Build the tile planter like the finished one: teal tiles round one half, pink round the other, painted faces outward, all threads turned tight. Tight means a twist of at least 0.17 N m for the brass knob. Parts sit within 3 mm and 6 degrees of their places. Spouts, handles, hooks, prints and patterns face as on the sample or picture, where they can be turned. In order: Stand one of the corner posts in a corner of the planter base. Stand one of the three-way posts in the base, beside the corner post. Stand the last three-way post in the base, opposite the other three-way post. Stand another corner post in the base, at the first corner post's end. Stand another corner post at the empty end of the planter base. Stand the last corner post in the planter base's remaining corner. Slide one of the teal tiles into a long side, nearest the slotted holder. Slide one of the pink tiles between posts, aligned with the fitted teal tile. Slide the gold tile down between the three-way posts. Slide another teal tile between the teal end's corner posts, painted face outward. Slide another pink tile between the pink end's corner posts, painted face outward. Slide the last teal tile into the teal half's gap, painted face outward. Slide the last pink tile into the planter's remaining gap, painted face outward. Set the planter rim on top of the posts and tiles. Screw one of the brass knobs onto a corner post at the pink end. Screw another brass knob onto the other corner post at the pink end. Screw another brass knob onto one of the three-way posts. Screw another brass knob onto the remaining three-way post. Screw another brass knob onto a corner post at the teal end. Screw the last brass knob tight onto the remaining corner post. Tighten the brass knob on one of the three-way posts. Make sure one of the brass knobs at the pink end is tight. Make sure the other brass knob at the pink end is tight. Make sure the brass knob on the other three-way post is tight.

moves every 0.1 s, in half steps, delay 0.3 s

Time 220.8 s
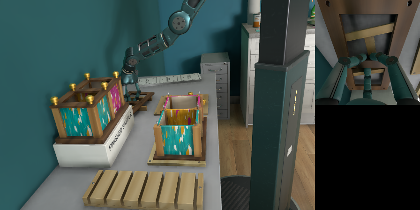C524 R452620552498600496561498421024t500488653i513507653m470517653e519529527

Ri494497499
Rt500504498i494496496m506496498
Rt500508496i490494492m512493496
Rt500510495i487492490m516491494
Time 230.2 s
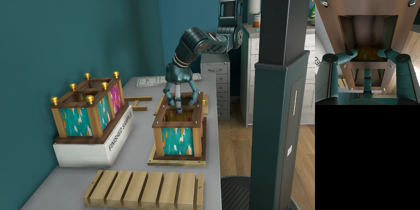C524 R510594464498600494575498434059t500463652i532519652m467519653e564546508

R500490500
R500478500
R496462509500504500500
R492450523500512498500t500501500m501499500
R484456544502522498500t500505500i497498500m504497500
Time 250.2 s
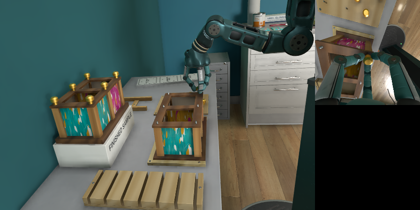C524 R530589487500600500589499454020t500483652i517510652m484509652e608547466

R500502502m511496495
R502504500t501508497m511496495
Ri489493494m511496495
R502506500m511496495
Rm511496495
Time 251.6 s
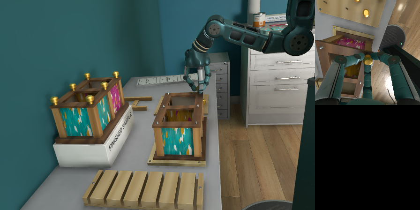C524 R530589488500600499589499454020t500483652i516509652m484509652e608547466

R502508500i489493495m512496495
R504506503i489493495m512496495
R506504501i489493495m512496495
Rm512496495
R508502501m512496495
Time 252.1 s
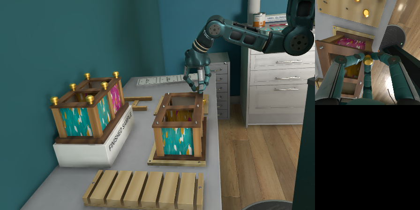C524 R530589488500600500589500454020t500483652i516509652m484509652e608547466

R504500499m512496495
R502504498i489493494m512496495
R502506498m512496495
Ri489493494m512496495
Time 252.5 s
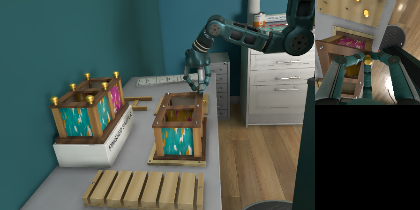C524 R530589488500600500589500454020t500482652i516509652m484509652e608547466

R502508500m512496495
R502508498m511496495
R505504497i489493495m511496495
R502504498i489493495m511496495
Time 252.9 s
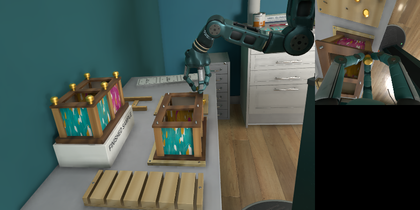C524 R530589487500600500589500454020t500483652i516509652m484509652e608547466

Rm511496496
R502506498m511496496
Rm511496496
R500508498m511496495
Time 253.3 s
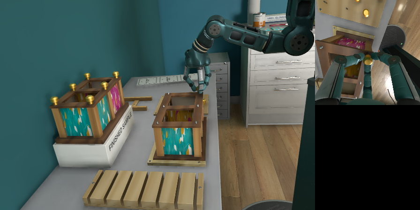C524 R530589487500600500589500454020t500483652i516509652m484509652e608547466

R502508498m511496495
R501504496m511496495
Rm511496496
Rm511496495
R500506498i489493494m511496495
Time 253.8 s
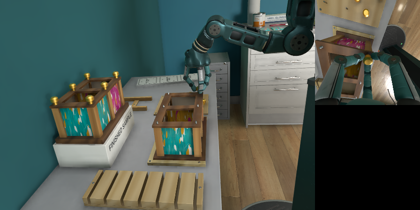C524 R530589487500600500589500454020t500483652i516509652m484509652e608547466

Ri489493494m511496495
Ri489493495m511496496
Ri489493495m511496496
R499504496i489493495m511496496
R497502493i489493495m511496495
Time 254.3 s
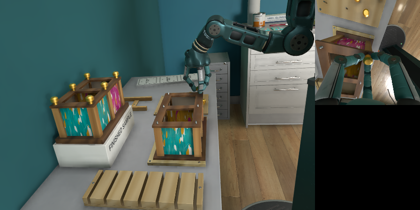C524 R530589487500600500589500454020t500483652i517510652m484509652e608547466

R497502495i489492494m511497495
R495500495t501508497i489492494m511497495
R496502497t501508497i489492494m511497495
R498504498i489492494m511497495
Ri489492494m511497495
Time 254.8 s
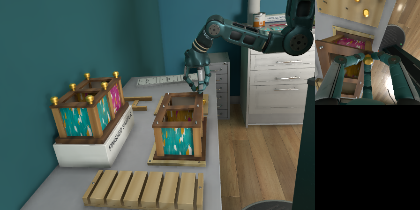C524 R530589487501600500589499454020t500483652i517510652m485509652e607547466

R498506500i489492494m511497495
Ri489492494m511497495
R496504497t501508497i489492495m511497496
R494502499t501508497i489492495m511497496
R492502501t501508497i489492495m511497496
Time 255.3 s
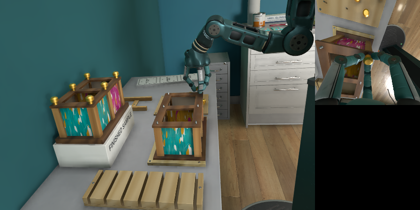C524 R530589487501600500589499454020t500483652i517510652m484509652e607547466

R492500501i489492494m511497495
R496500499t501507497i488492494m511497495
R498502500t501507497i488492494m511497495
R498504500i488492494m511497495
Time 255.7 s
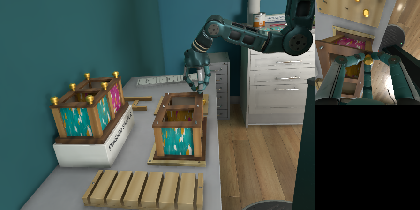C524 R530589488501600500589499454020t500484652i517510652m484509652e607547466

Ri488492494m511497495
R498506500i488492494m511497495
Ri488492494m511497495
R497502504t501507497i489492495m511497496
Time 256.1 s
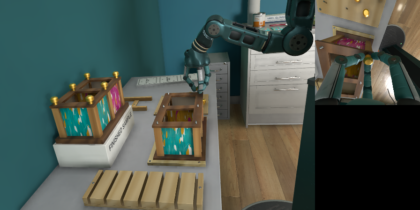C524 R530589487501600500589499454020t500483652i517510652m484509652e607547466

R495502505t501507497m511497496
Ri489493494m511497495
R497500506t501507497i489493494m512497495
R499500504t501507497i488493494m512497495
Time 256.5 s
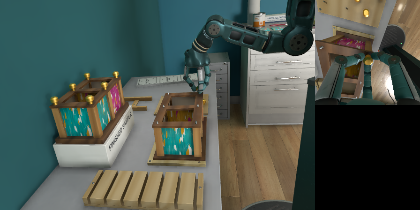C524 R530589488501600499589499454020t500483652i517510652m484509652e607547466

R499502504t501507497m512497495
R500504502t501507497m512497495
R500506502t501507497m512497495
Rt501507497m512497495
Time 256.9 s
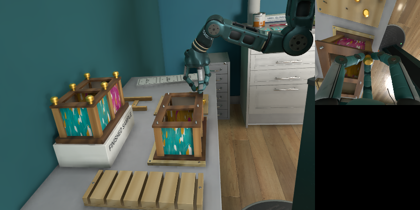C524 R530589488501600499589499454020t500483652i517510652m484509652e607547466

R499504504t501507497m512497496
R501502508t501507497m512497496
Rt501507497m512497496
R503502509t501507497i488493494m513497495
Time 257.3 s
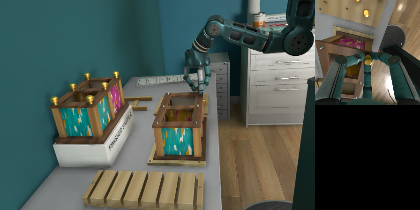C524 R530589488500600499589499454020t500483652i516510652m484509652e607547466

R503500507t501507497m513497495
R501502504t501507497m513497495
R502504502t501507497m513497495
R502506502t501507497i489494495m513497495
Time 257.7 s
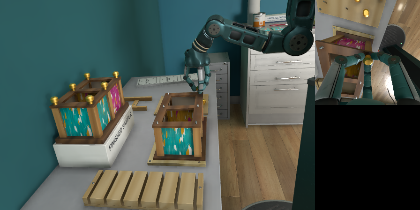C524 R530589488500600499589499454020t500483652i516509652m483510653e608547466

Rt501507497m513497495
Rt501507497m512497495
R505504505t501507497m512497495
R504504503t501507497m512497495
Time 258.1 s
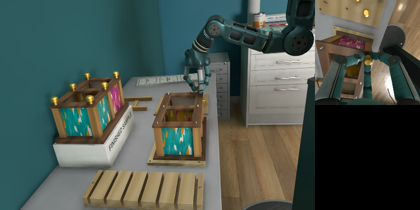C524 R530589488500600499589500454020t500483652i516509652m484509652e608547466

R502504502i488493494m512497495
R502506500i489494495m512497495
Rm512497495
R502508502m512497495
R504506503t501508497m512497495
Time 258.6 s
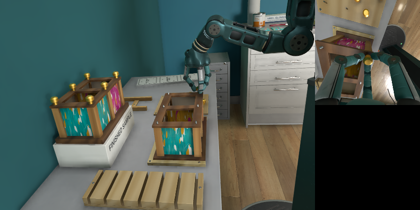C524 R530589488500600499589499454020t500483652i516509652m484509652e608547466

R506504501t501507497m512497495
R504504501m512497495
Rm512497495
R502506498m512497495
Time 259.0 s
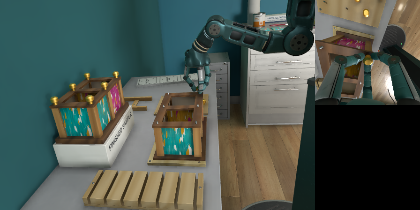C524 R530589488500600500589500454020t500483652i516509652m484509652e608547466

R502508498t501508497m512497495
Rt501508497m512497495
R504506499t501508497m512497496
R507504497m512497495
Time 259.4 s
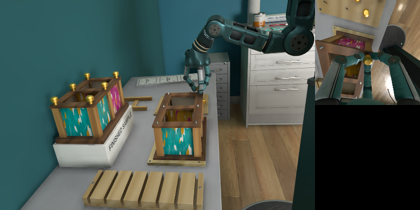C524 R530589488500600500589500454020t500483652i516509652m484509652e608547466

R509504497m512497495
R511504498t501508496m512497495
R507502497t501508496i488493494m512497495
R503504496m511497495
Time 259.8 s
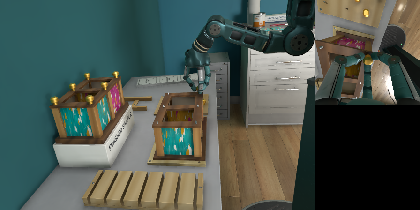C524 R530589487500600500589500454020t500482652i516509652m484509652e608547466

R503506496t501509496i489493494m511497495
R502506498t501508497i489494495m511497496
R502508498t501508497m511497496
Rt501508497m511497496
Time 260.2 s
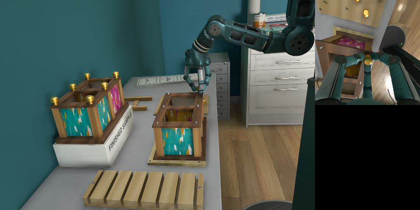C524 R530589487500600500589500454020t500482652i516509652m484509652e608547466

Rt501508497m511497495
R503506494t501508497m511497496
R505504493t501508497m511497496
Rm511498496
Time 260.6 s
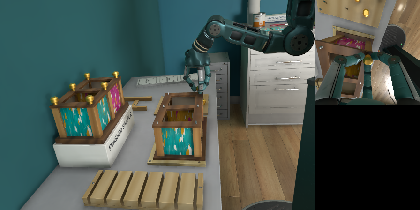C524 R530589487500600500589500454020t500483652i516509652m484509652e608547466

R503502492t501509496m511498495
R501502494t501509496m511498495
R501504496t501509496m511498495
R501506496t501508496m511498495
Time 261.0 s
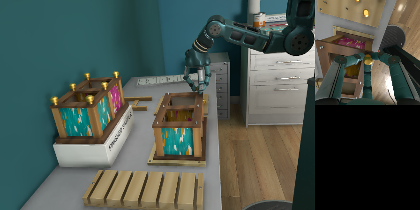C524 R530589487500600500589500454020t500482652i516509652m484509652e608547466

R500508498m511498496
Rt501508497m511498496
R501506496t501508497m511498496
R499504494t501508497m511498496
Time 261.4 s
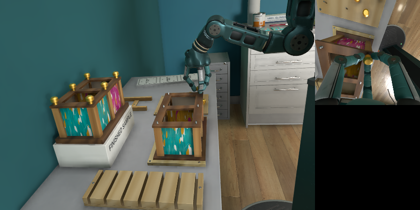C524 R530589487500600500589500454020t500483652i517510652m484509652e608547466

R499504496t501508497m511498496
R498506498t501508497m511498496
Rt501508497m511498496
R500506498t501508497m511498496
Rt501508497m511498496
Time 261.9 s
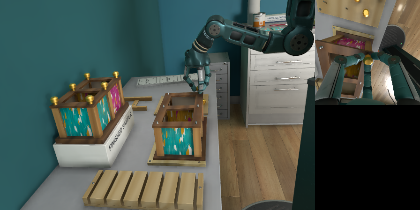C524 R530589487501600500589499454020t500483652i517510652m484509652e608547466

Rt501508497m511498496
Rt501508497m511498496
R500504498500510500500t501511495i484490491m515496493
R500502498500550500500t501518490i476485484m524490486
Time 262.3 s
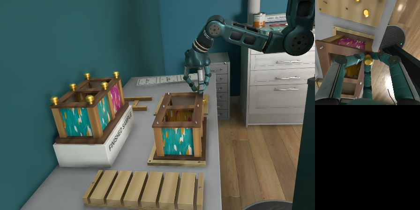C524 R530589487500600500589500454020t500483652i517510652m484509652e608547466

R500500498500590500500t501522487i472483480m529488481
R498500498500612500500t501522487i472483480m529488481
R498500498500618500500t501522488i472483480m529488482
R499500496500618500500t501522488i472483480m528488482
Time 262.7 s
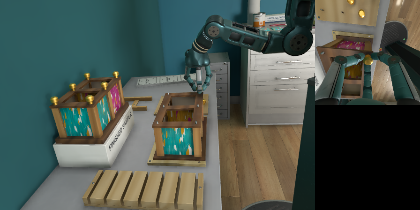C524 R530589487500600500577500436019t500483652i516509652m485509652e607547466

R499498496500606500500t501522488i472483480m528488482
R498498498502566500500t501522488i472483480m528488482
R498498498500526500500t501522488i472483480m528488482
R499498496500506500500t501522488i472483480m528488482
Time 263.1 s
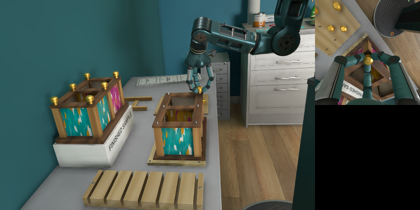C524 R530589488500600499506500400018t500484652i516509652m485509652e597546466

Rt501522488i472483480m528488482
Rt501522488i472483480m528488482
R500500498t501522488i472483480m528488482
Rt501522488i472483480m528488482
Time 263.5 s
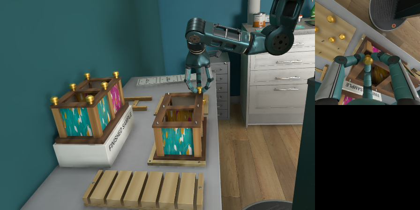C524 R530589488500600500486500401018t500483652i516509652m485509652e592545466

Rt501522488i472483480m528488482
Rt501522488i472483480m528488482
R500500498500494500500t501518491i477486485m523490487
R498500498500458500500t500507497i490494496m509496496
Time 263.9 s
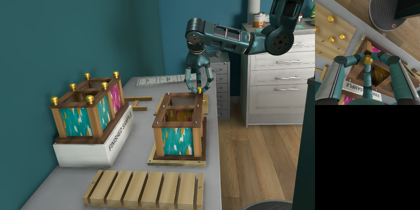C524 R530589488500600500486500401018t500483652i516509652m485509652e592545466

R499500496498414500500t500499500i500500501m499500500
R499500496498390500500t500499500i501500500
R499502496500382502500i499499500m500500501
R498502498500380502500m501500500
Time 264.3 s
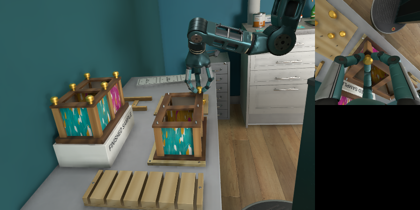C524 R530589488500600500505500400020t500483652i517510652m485509652e594545466

R498500500500392502500t500505498i494497498m505497498
R500498500500468502500t500508497i490494496m508495496
R500500500500554502500t500507497i491495495m507496496
R498500500500604500500i492496496m506497497
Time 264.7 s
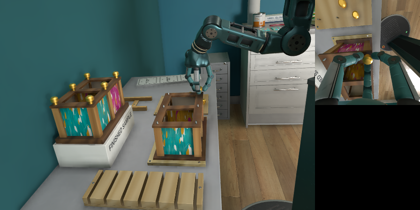C524 R530589487501600500577499436023t500480653i518510653m484509653e605547466

R498498500502618500500t500505498i494497497m504498498
R500498500502620500500t500502499i498499499m501499499
R500498500502610500500t500499500i500500501m499500500
R500498498500536498500t500499500i501501500m499501500
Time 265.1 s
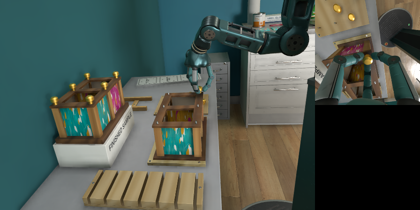C524 R530589487500600499550499413021t500481652i517510652m485509652e604547466

R500498498500448498500t500498500i501501500m498501500
R502500500500396498500t500498500i502501499m498501500
R502500500500384500500t500501500i499499500m501500501
R502500500500382500500t500505498i493496497m505497498
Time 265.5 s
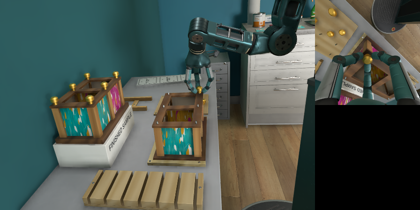C524 R530589487500600499506499400024t500479653i518510653m484509652e594545466

R500500502500392502500t500511496i486492494m512493495
R500500502500466502500t500516493i481489490m517490490
R498500502500554502500t500513494i483490491m514492492
R498500500502604500500t500511495i485491492m512493493
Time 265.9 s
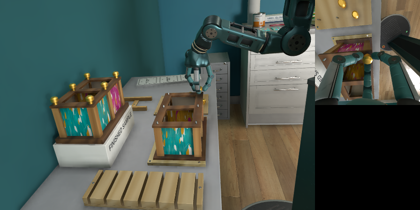C524 R530589487501600500577499436022t500479652i517510652m485509652e605547466

R498498502502618500500t500507497i491494495m507496496
R500498502500620500500t500503499i496498499m503498499
R500498502500610500500t500499500i501500500m499500500
R500498500500536498500t500499500
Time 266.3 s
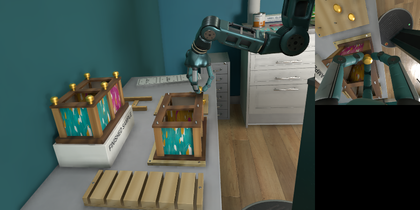C524 R530589487500600500550500413019t500481652i516509652m486508651e604547466

R500500500500446498500t500499500i501501500m499501500
R502500498500394498500t500498500i501501500m498501500
R504500501500384500500t500501500i499500500m499500501
R502500500500384502500t500505498i493496497m505497498
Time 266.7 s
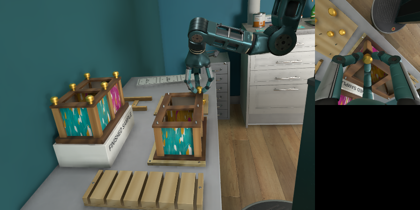C524 R529589487500600499506499400023t500479653i518511653m485509651e594545466

R500500502500394502500t500511495i486492493m512493494
R500500502502466502500t500515493i481489489m518490490
R500500502502552500500i483490490m515491491
R498498500500604500500t500512495i484491491
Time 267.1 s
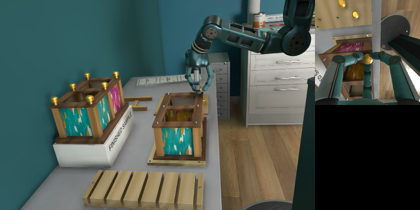C524 R530589487501600499576499436022t500480652i517510652m485508652e605547466

R498498502500618500500t500510496i487493494m512493494
R500498502500618500500t500504499i495497498m505497498
R500498500502608498500t500499500i501500500m499500500
R500500500502534498500t500499500
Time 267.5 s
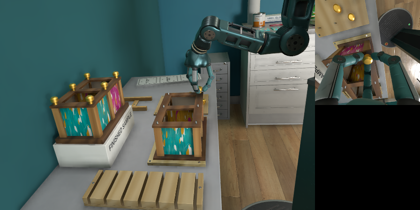C524 R530589487500600499549499413019t500481652i516509652m486508651e604547466

R500500500500448498500t500498499i501501499m499501499
R502500500498396500500t500498499i501501499m498501499
R504498501500384500500t500499500i501500500m499500501
R504500501500382502500t500506499i492495497m506496498
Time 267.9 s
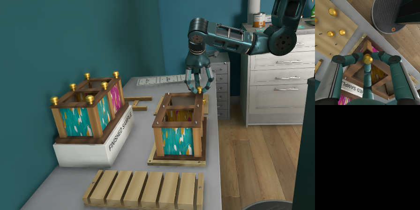C524 R529589487500600500506500400023t500479652i518511652m485509651e594545466

R500500500500394502500t500515494i482489491m517490491
R498500502502468502500t500522489i473485483m526485482
R498500502502554500500t500519490i475486484m524486484
R498498500500604500500t500517492i477487486m522487486
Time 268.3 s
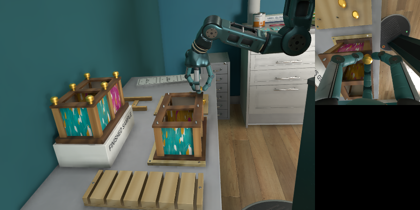C524 R530589487501600499577499436021t500480651i517510651m485508651e605547466

R498498502500618500500t500513494i482490490m517490490
R500498502500618500500t500505498i493496497m507496497
R500498500502614500500t500499500i501500500m499500500
R500500500502576498500
